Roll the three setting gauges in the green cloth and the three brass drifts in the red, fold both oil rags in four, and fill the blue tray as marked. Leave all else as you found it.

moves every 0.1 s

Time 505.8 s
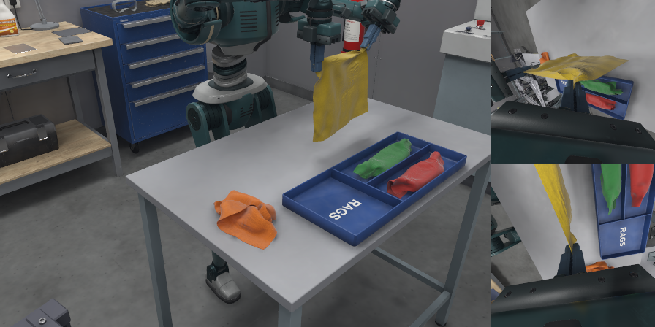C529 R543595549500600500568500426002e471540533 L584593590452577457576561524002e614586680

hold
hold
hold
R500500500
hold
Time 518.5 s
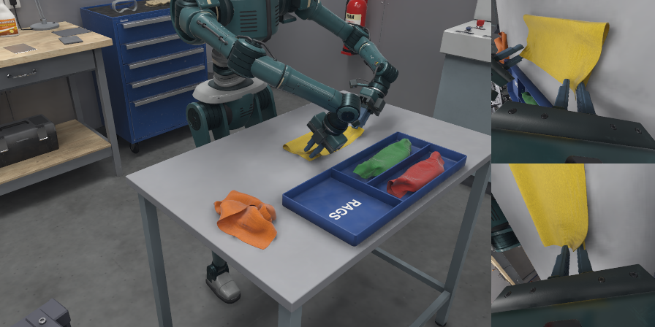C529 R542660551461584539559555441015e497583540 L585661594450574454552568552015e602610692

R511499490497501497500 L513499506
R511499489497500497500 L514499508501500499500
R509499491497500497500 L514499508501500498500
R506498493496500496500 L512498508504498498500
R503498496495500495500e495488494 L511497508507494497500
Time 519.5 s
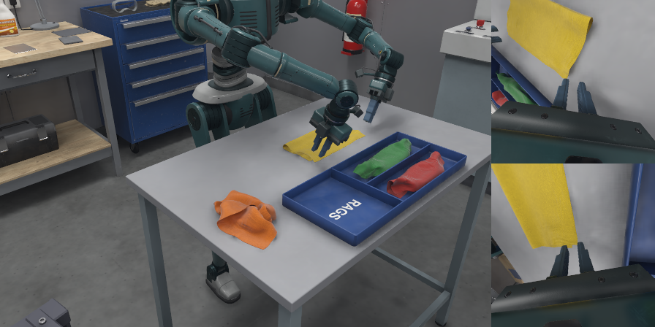C529 R548657546476594524566533433018e493575536 L596657602465587465544549575018e606603695

R500487500494500494500 L507485508511489497500
R500487500494500494500 L505485508511490497500
R499488501495500495500 L504485508510490497500
R499488501495500496500 L503486507509491497500
R499490502496500496500 L502488506507493498500
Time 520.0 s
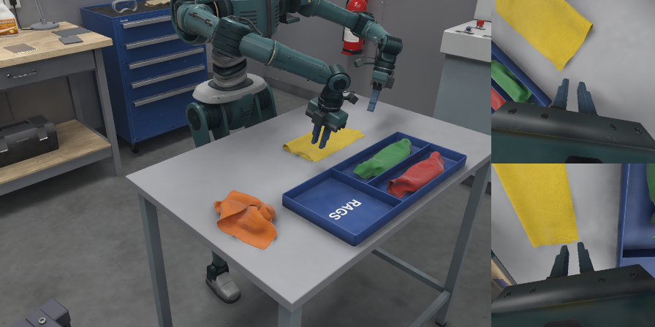C529 R547650546486598513569519430018e487567533 L599649606476594476531531590018e609598694

R499492501497500497503 L502491504505495499503
R499495501 L501494503503497500500
R499497500499500499500 L500496501502499500500
hold
hold
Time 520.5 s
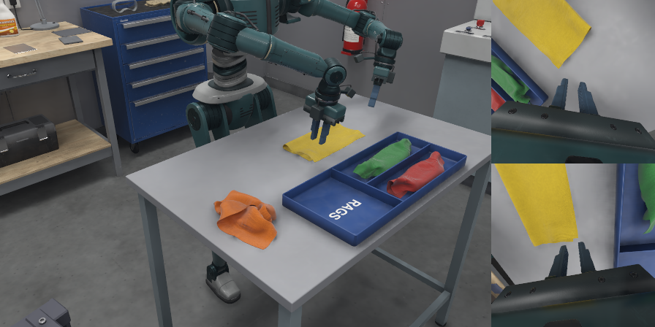C529 R547648546490599510569514429021e485565532 L599646607478595480527526593021e609596693

hold
R501500502500502500500
R501500503500504500503
R501500506499507500500
R502499508498510500505
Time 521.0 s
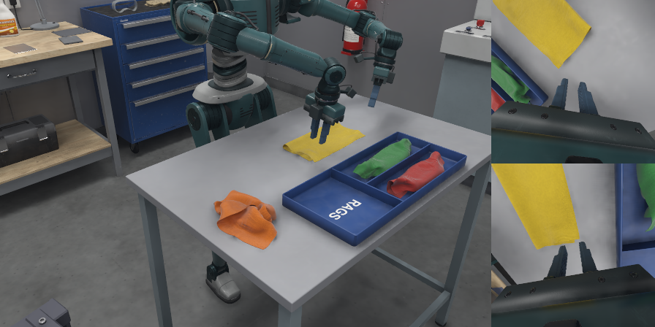C529 R547648548491599510564514424028e485565532 L599646607478595480527526593021e609597693

R503499510498514500500
R503498511498516499504
R502499511498516499500
R503499511497516499505
R503499512497516500500
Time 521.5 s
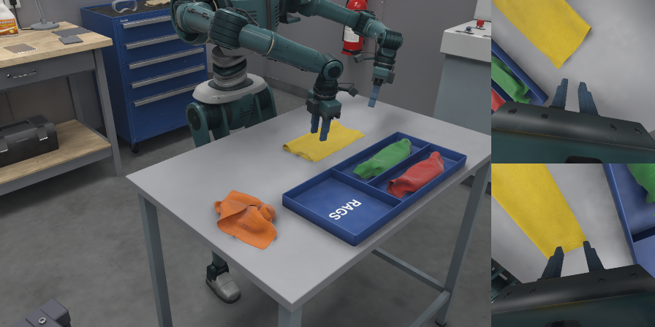C529 R549647553495600508541509409038e486563532 L599646607478595480527526593021e609597693

R504499513498516500504
R504499512498516499500
R503500511498516499505
R503500511498516499500
R504500511497516500504e509493505
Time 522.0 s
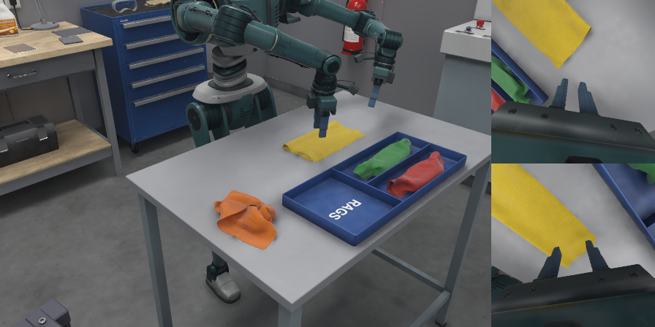C529 R551647560498600505513505401051e488561534 L599646607478595480527526593021e609597693

R504500511497516500500e509493505
R504500512498516499505e509495505
R503500512498516499500
R504500511498516500503
R504501511499517500500
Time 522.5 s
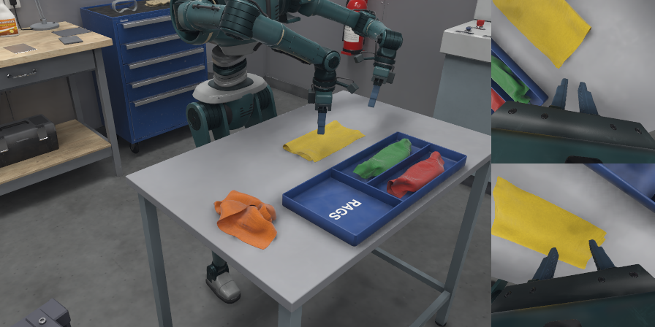C529 R553647566500600501484501401059e493558536 L599646607478595480527526593021e609596693

R504502512500517500504
R504503512500516500500
R504504512500516500503
R504506511500516500500
R505507512500516501504
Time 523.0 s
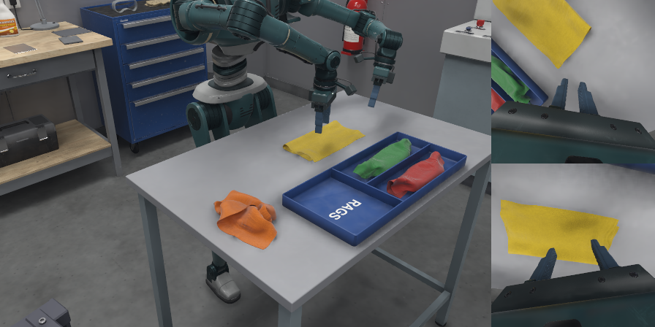C529 R555649572500600501456501410070e497559539 L599646607478595480527526593021e609596693

R505507512500516501500
R505507512500516500500
R504508510500515500500
R504508510500514500504
R504507508500512500500
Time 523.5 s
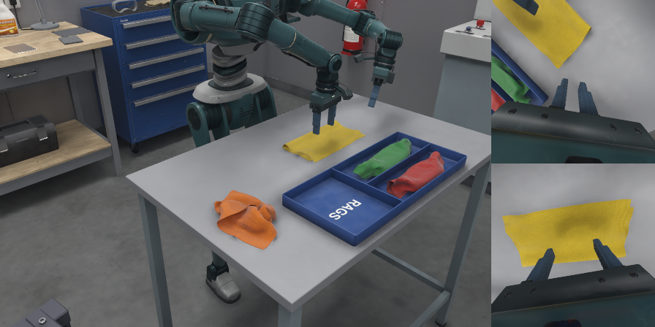C529 R557653577500600500433500426074e502561543 L599646607478595480527526593021e609596693

R503505507500509500500
R502503504500506500500
R501502502500504500500
hold
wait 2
R500501500
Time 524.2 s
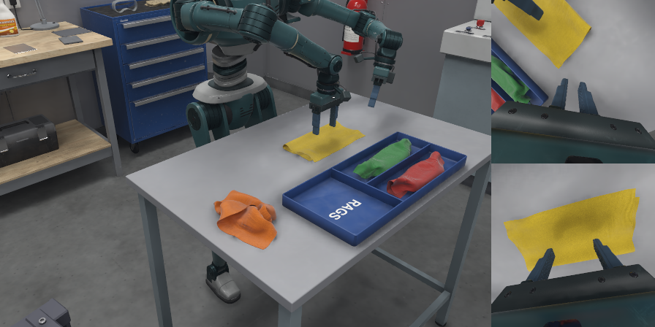C529 R558654579500600500427500432074e504562544 L599646607478595480527526593021e609596693

R500504500
R500508500
R500511499
R501513499499501501500
R501513499
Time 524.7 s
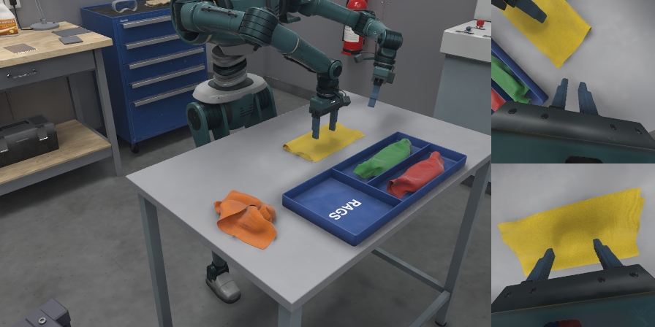C529 R558659578500600500427500432074e505565544 L599646607478595480527526593021e609596693

R501512499
R501509498
R501506499
R500504500
hold
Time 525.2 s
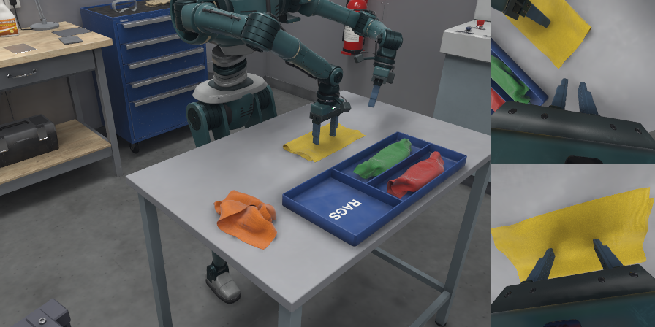C529 R558663578499600500427499432074e506568545 L599646607478595480527526593021e609596693

hold
hold
R500501500
R500503499499501501500
R500505499
R500504500
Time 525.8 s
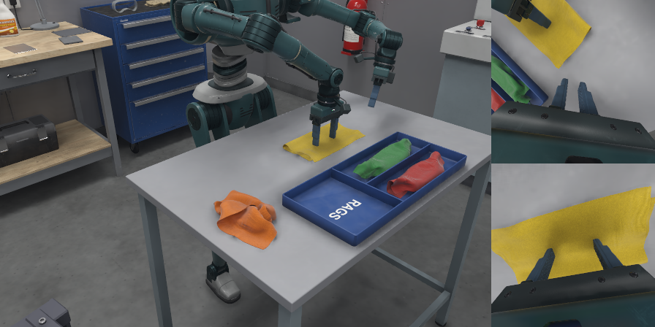C529 R558664578498600499426498433074e506569546 L599646607478595480527526593021e609596693

R500504500
R499504500
R499504500
hold
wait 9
R499503500500500500500
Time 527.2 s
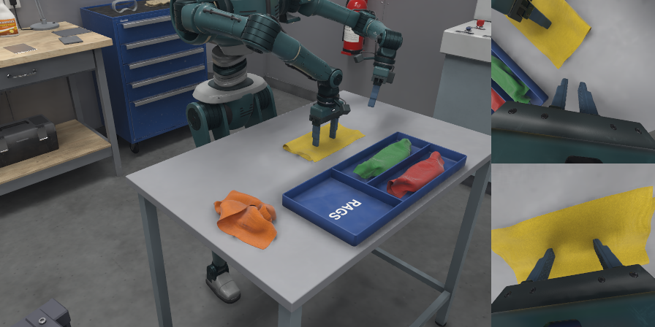C529 R558665578499600499426499433074e506569546 L599646607478595480527526593021e609596693

hold
hold
R500504500
hold
R499504500501500500493
hold
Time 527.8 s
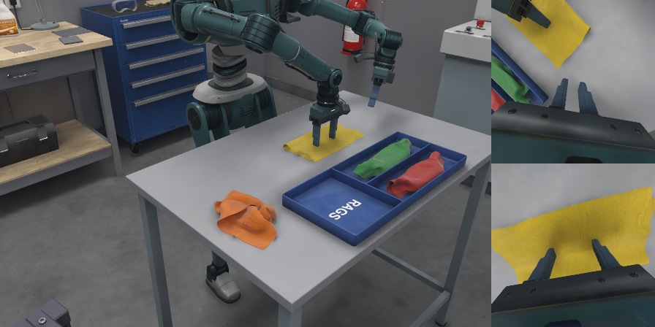C529 R558665578500600499426499433067e506569545 L599646607478595480527526593021e609596693

hold
hold
R500503501500500500492
hold
R500504500500500500497
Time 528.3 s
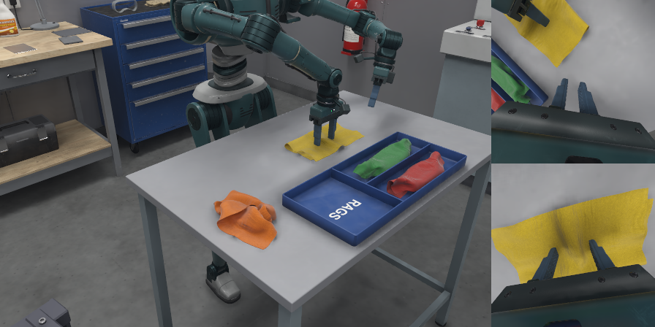C529 R558665578500600499426499433057e506569545 L599646607478595480527526593021e609596693

hold
R499504500500500500494
hold
hold
hold
R499503500501500501492
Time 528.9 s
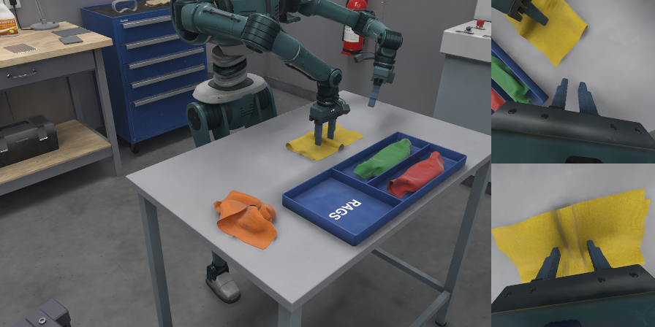C529 R558665578500600499426499433052e506569545 L599646607478595480527526593021e609596693

hold
R500504500500500500497
R499504500500500500500
hold
hold
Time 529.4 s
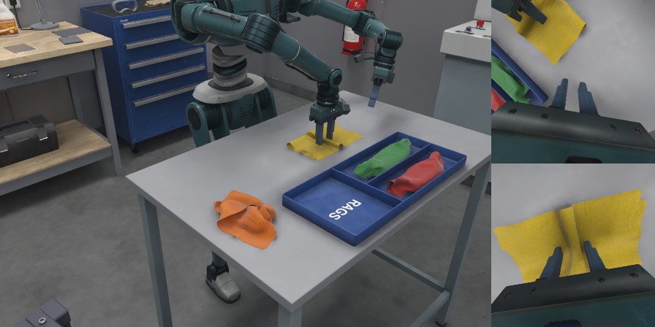C529 R558665578500600499426499432041e506569545 L599646607478595480527526593021e609596693

R499504500500500500493
hold
hold
hold
R500504500501501501492
hold
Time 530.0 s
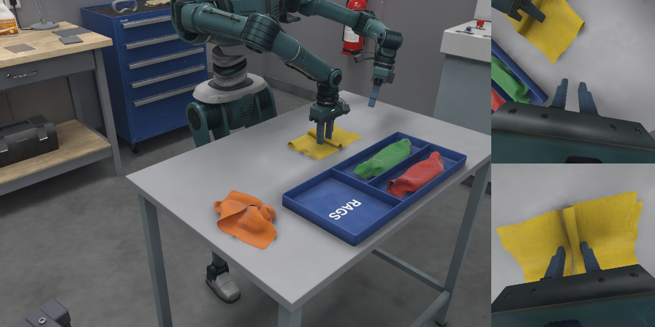C529 R558665578500600499426499433028e506569545 L599646607478595480527526593021e609596693

R499504500500500500497
hold
hold
hold
R499501500
R498500499500500501492
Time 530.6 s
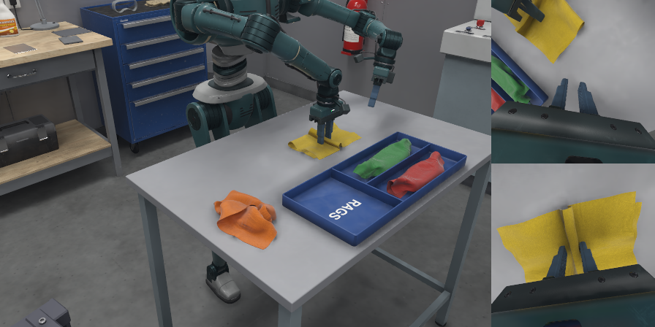C529 R558665578500600499426499433025e506569545 L599646607478595480527526593021e609596693

R498500499
R499500499500500500492
hold
R500500500500500500494
hold
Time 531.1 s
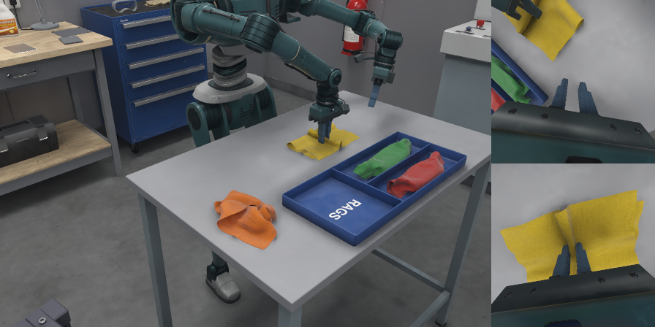C529 R558664578500600499426499433012e506569545 L599646607478595480527526593021e609596693

hold
hold
R500500500500500500495
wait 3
R500500500
R500499500
R500497500
R500494500
R500492500
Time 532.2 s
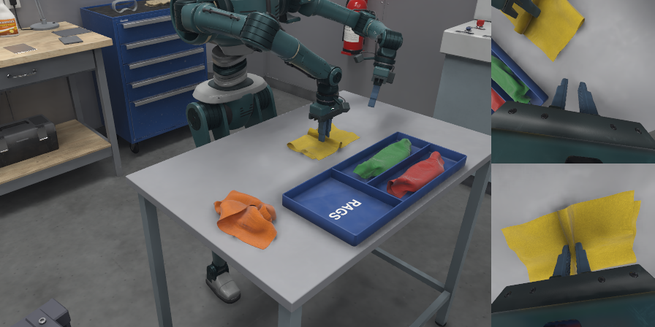C529 R558662578500600499426499433012e505568545 L599646607478595480527526593021e609596693

R500490500
R500489500500500501500
R501488500
R501486500
R500485499501499500500
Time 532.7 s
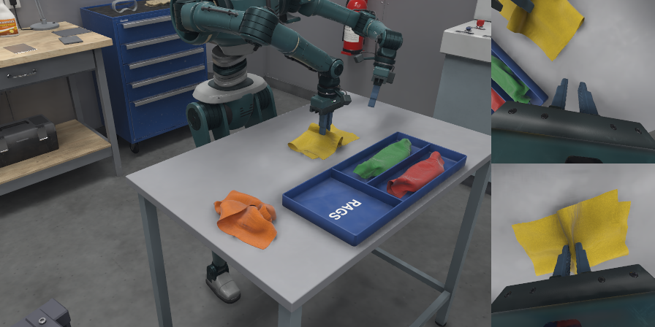C529 R558656578499600499426499433012e505564544 L599646607478595480527526593021e609596693

R500483499
R500482499500499500500
R500481500500499500500
R500480499
R500480499501499500500
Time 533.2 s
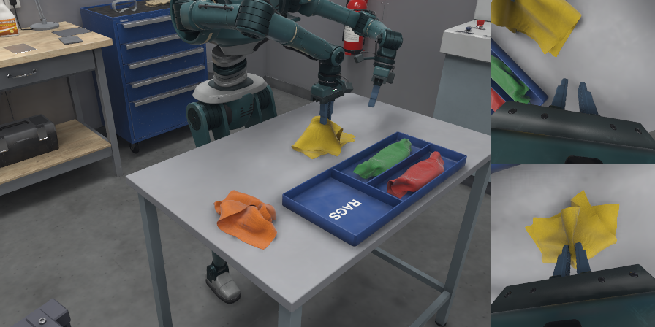C529 R558646577499600500427499431011e502559543 L599646607478595480527526593021e609596693

R500480499500498500500
R499481498500496500500
R499482497500495500500
R499483495500493500500
R499483494500491500500
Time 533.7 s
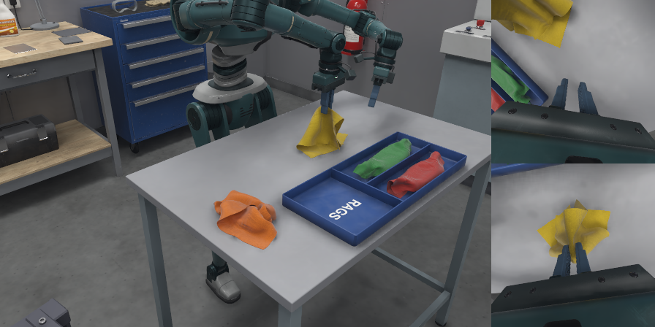C529 R558637576500600500434500425011e499554541 L599646607478595480527526593021e609596693

R498483491500491500500
R498483489500491500500
R497484486500490500500
R497484485500490500500
R496485485500491500500
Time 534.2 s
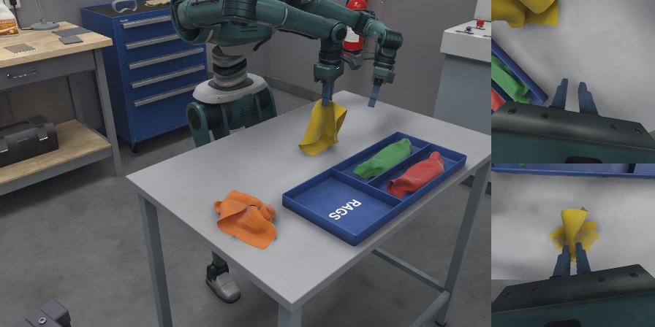C529 R556628569500600500448500415012e494550539 L599646607478595480527526593021e609596693

R497486485500492500500
R497489488500493500500
R498491490500495500500
R499494493500497500500
R499497496500498500500
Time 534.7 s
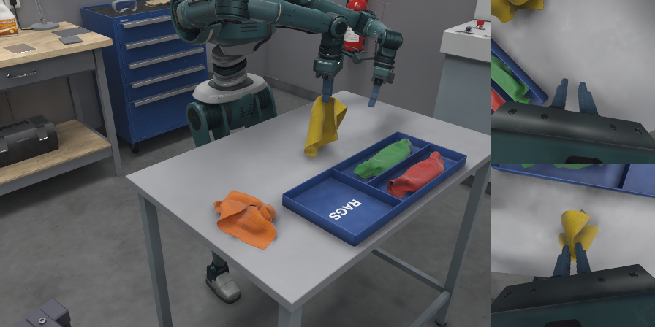C529 R555623564500600500456500410012e489548537 L599646607478595480527526593021e609596693

R499499498
hold
hold
hold
hold
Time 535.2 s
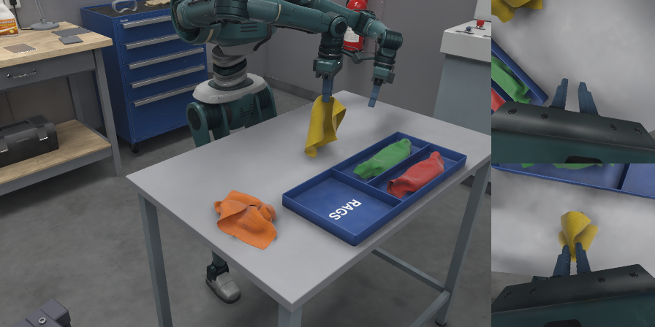C529 R555623564500600500457500410012e489548537 L599646607478595480527526593021e609596693

hold
hold
hold
hold
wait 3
R500498500500499500500 L500499500500499501500
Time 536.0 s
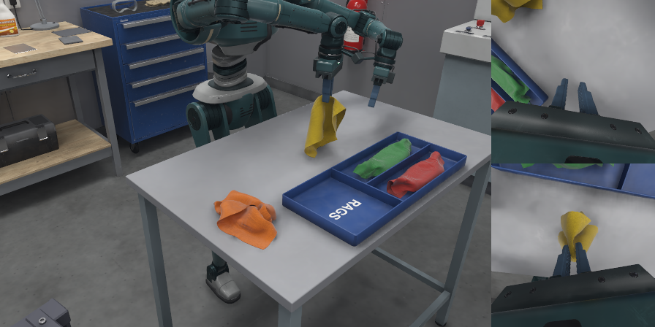C529 R555623564499600500457500410012e489548537 L599646607478595480527526593021e609596693

R500495500 L500497500499498502500
R501490500500497500500e499492502 L500494500499496505500
R501486500500496500500 L500491499499494507500
R501482499500494500500 L500489499498492509500
R501479499500494500500 L499487499497491511500
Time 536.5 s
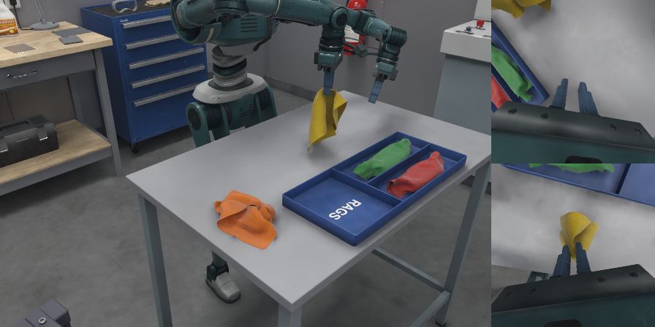C529 R555616564500600500463500407012e488545537 L599642607469592475514531594021e609596695

R501478499500494500500 L499487499497491511500
R501478499500494499500 L499487498498491511500
R500479499500493500500 L499488498498491511500
R500479499500493500500 L499487498497491512503
R501479499500494500500 L499488499497491512500
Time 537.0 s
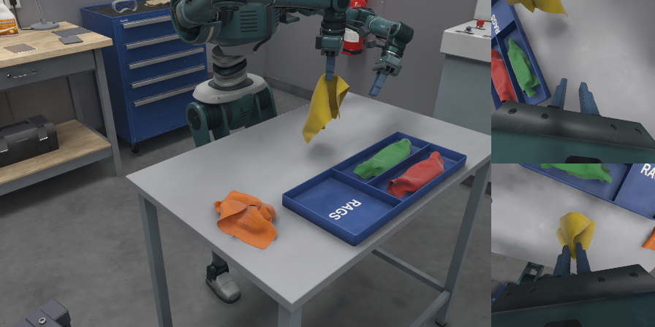C529 R556605563500600500474500403011e487541538 L599636606456583464492536593024e609595698

R501479499500494500500 L500488498498491511500
R501479499500494500500 L499488498498491511500
R501479500499493500492 L499488498498491511500
R501480500499493500500 L499489498498491511500
R501480500500494500496 L500489498498492511500
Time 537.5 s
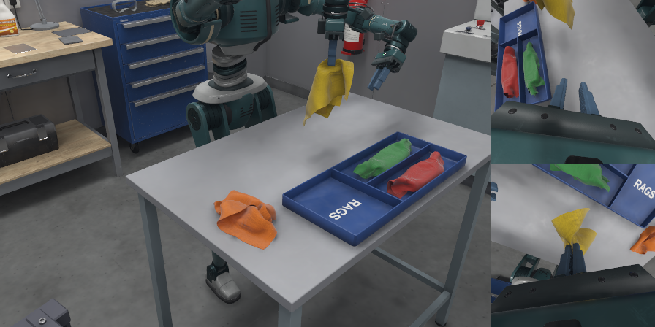C529 R556594563500600500486500401003e486537539 L598630605448572453470536588024e608595702

R501480499500494500497 L499489498498493512500
R500480499500493500500 L498489497499495513500
R500480499500493500500 L496490497500495514500
R501479499500493500500 L496489496500496514500
R501480499500493500500 L496489495500495514500
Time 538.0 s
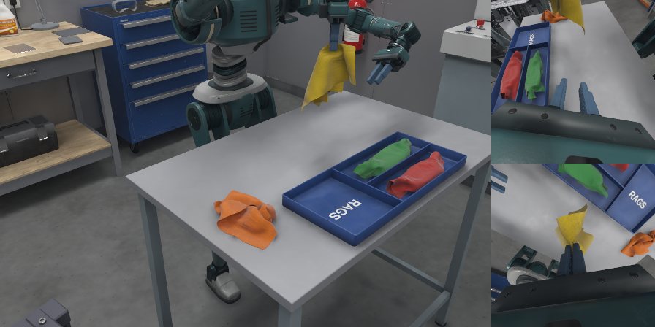C529 R556583563500600500498500400002e485534541 L597624603437557447454528584024e607596703

R501480500500493500500 L495490495500495514500
R501480499500494500500e500491506 L494491494500495514500e499502500
R501480499500494500500e500490506 L493490493499496514500
R501480499500493500500 L493490493499496513500
R500481500500493500500 L493490493500495513500
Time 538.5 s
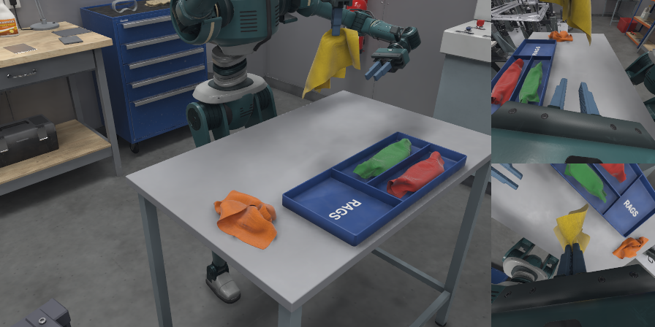C529 R557573562500600500510500400002e486530543 L594619600430540441441515579024e606598703

R501481500500494500500 L493491493500495513500
R501483499500494500500 L493492493500496513500
R501485499500494500500 L494493493500497511500
R500487499500495500500 L496494494500497509500
R500490500500497500500 L496495496500497507500
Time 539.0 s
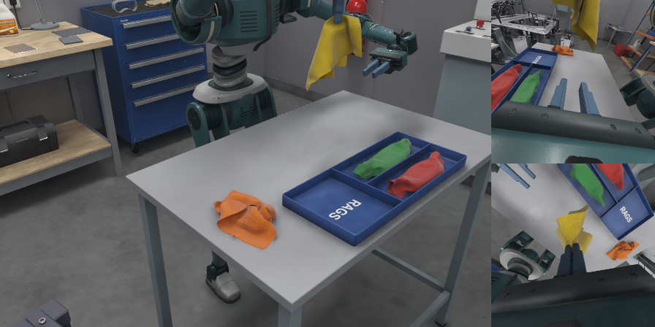C529 R557565562500600500520500402002e486528545 L591615596428526436434503575024e605601702

R500492500500498500500 L497496497500498506500
R500495500500498500500 L498498497
R501497500 L499499498499499502500
hold
R500499500
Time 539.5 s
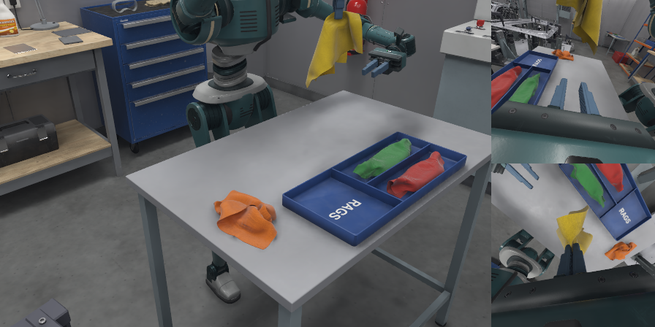C529 R557563562500600500521500402002e487527546 L590614595428522434432500574024e604602702

hold
hold
hold
hold
hold
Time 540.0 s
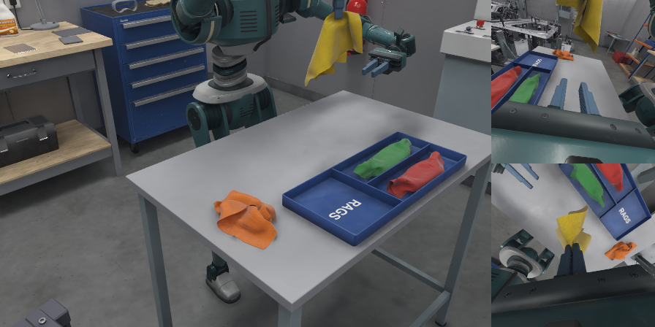C529 R557563562500600500521500402002e487527546 L590614595428522434432500574024e604602702

hold
hold
hold
hold
hold
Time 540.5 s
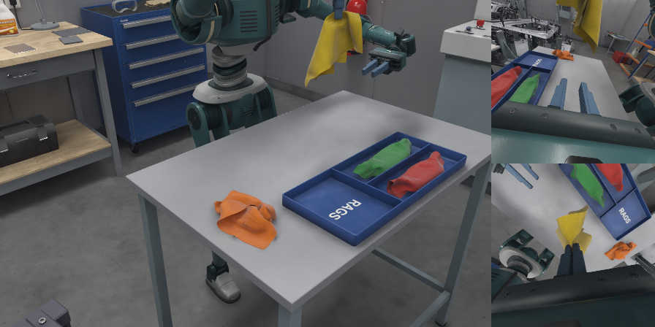C529 R557563562500600500521500402002e487527546 L590614595428522434432500574024e605602702

hold
hold
R500499500 L498499499500500501500
R501498499 L496498498499499502500
R502496498 L493497497497498503500
R502495498 L490496496495497503500
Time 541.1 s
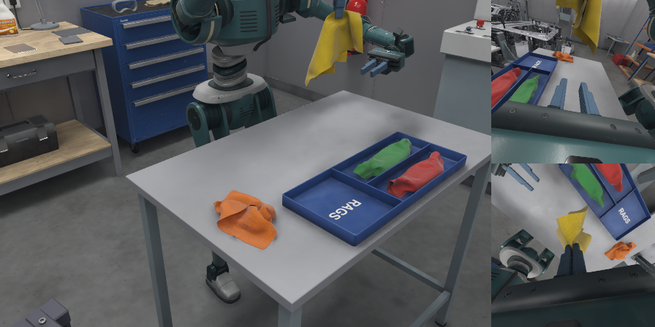C529 R557562561500600500521500402002e487527546 L588613595429519433431500573024e604603703

R503493498 L487495495494496504500
R503492497 L486493494494495506500
R503491496 L486493493493495506500
R503491496 L486493493493495506500
R503492496 L485494493493496505500
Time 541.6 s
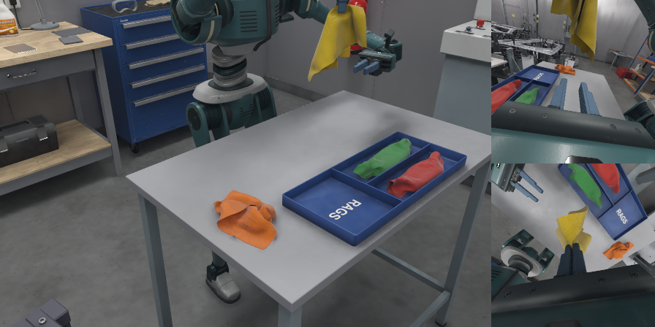C529 R559558560500600500521500402002e489526548 L581610591433505426426502567024e600607705

R504492497 L485493494493496506500
R504491496 L485494494493495506500
R503491496 L486494494493495506500
R503492497e502494506 L486493494493495505500
R503492497499500500500e502492508 L485493494493496505500
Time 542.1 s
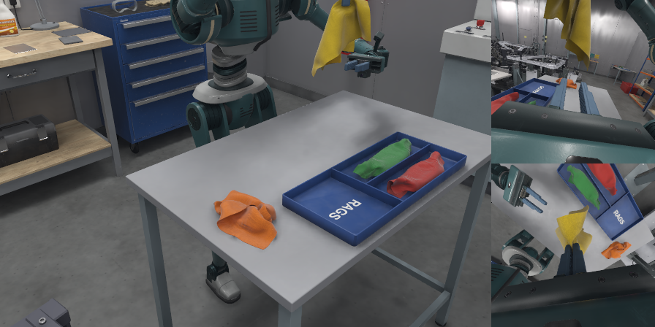C529 R560554558500600500521500402002e491524551 L574606588440489421420503560024e595615705

R503492496e503493508 L485493494493496506500
R503492496e503494508 L486494494493495506500
R503492496 L486494494493495506500
R503492496 L486494494493496505500
R503492496 L486494494494496505500
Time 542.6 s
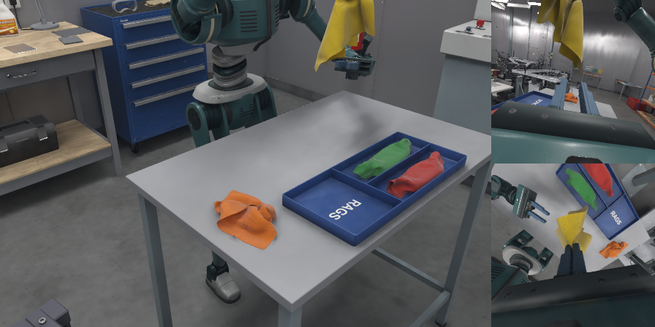C529 R562549556500600500521500402002e493521554 L566603585448473419415502553024e586625703

R503492497 L487494495494496505500
R503493498 L488495496495496505500
R503494498 L491496496495497504500
R502496498 L493497497496498503500
R502497498 L494497498497498502500
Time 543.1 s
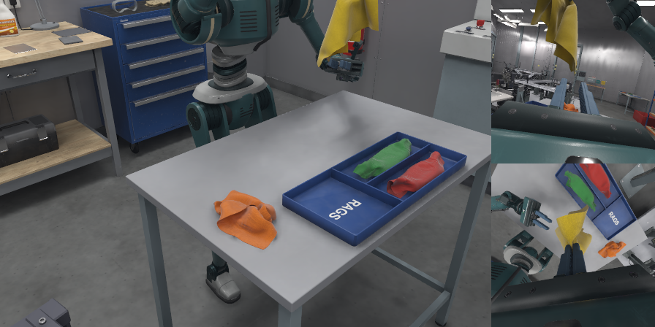C529 R563546555500600500521500402002e495521557 L561600582456461419412500548024e577632700

L496498499
R500499500 L497499499499499501500
R500499500
hold
hold
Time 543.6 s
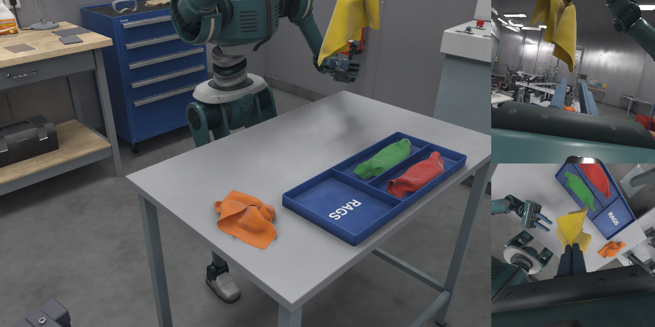C529 R564545555500600500521500402002e496521558 L560600582458459419411500546024e575633700

hold
hold
hold
hold
hold
hold
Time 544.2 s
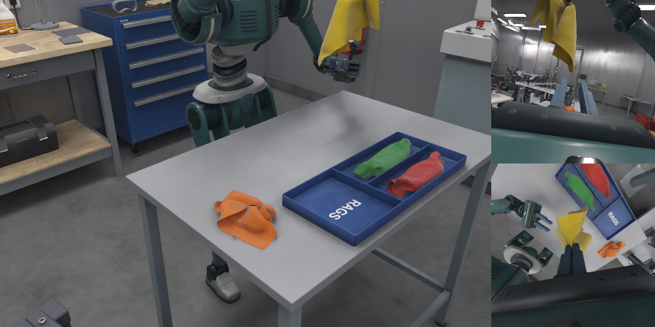C529 R564545555500600500521500402002e496521558 L560600582458459419411499546024e575633700

hold
L499499498
L498497496
L495495492
L494493488
L492491484
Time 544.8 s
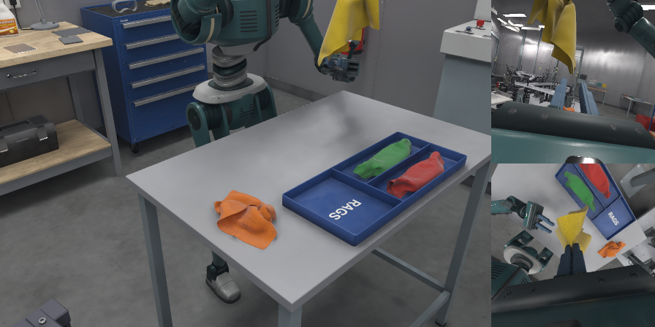C529 R564545555500600500521500402002e496521558 L558598579458459419411500546024e576634696

L491490483
L491490484
L492491485500500500497
L493493487500500500497
L495494490
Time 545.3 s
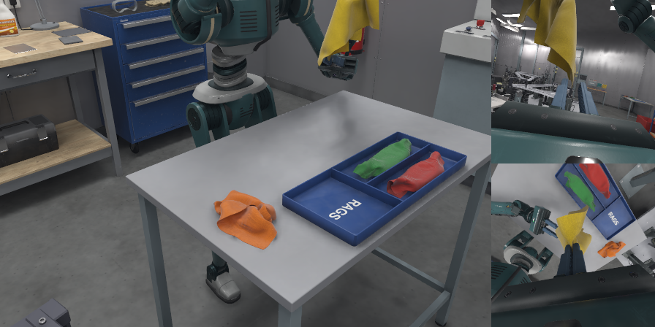C529 R564545555500600500521500402002e496521558 L554593570458459419411500546021e579634687

L497496493
L498498496
L499499498
hold
hold
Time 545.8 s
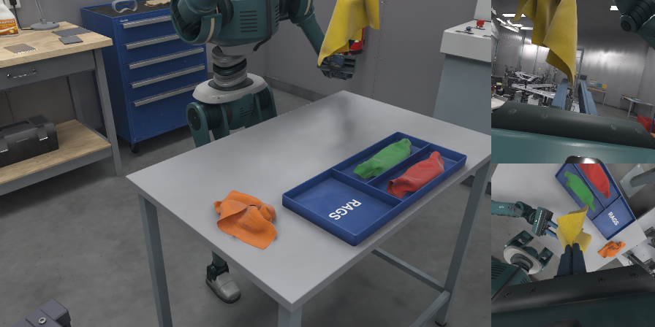C529 R564545555500600500521500402002e496521558 L553592568458459419411500546021e579634685

hold
L500500501500500500492
hold
L500500500500500500492
L500500500500500500495
hold
